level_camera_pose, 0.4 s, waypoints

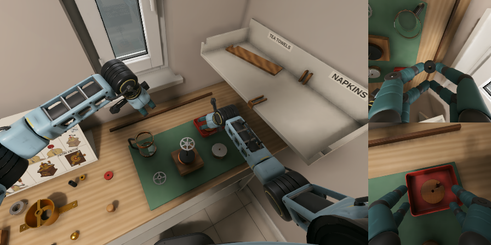R 125 678 505, -13 86 50, 97 0 25, 79, tips 19 -48 131, 19 47 131, -19 47 131, -19 -48 131. L -145 482 441, 7 91 42, -65 -28 71, 15, tips 19 16 131, 19 -15 131, -19 -6 128, -19 6 128. Base. Camera 760, 0 80 60, 100 0 0
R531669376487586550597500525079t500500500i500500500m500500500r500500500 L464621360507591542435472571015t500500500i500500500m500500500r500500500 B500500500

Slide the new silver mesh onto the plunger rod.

R541665347492590544599501516082t500499500i500502500m500502500r500498500 L464620360507591542435472571000t500489496i502519492m500508496r500492496
